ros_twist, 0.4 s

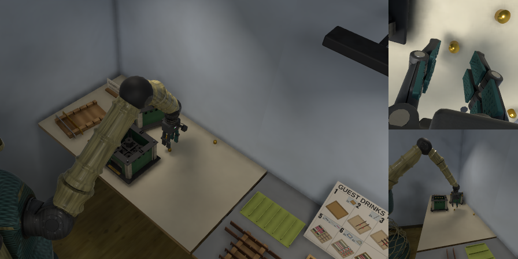R 655 -614 857, 0 1 -100, 75 -66 -1, 45. Base. Camera -675 -596 2332, 69 -7 -72, -2 -100 8

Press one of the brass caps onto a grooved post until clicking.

twist: {linear: {x: -0.001, y: 0.000, z: -0.061}, angular: {x: -0.01, y: -0.01, z: 0.00}}
gripper: {position: 0.045}
cmd_vel: {linear: {x: 0.000, y: 0.000}, angular: {z: 0.000}}
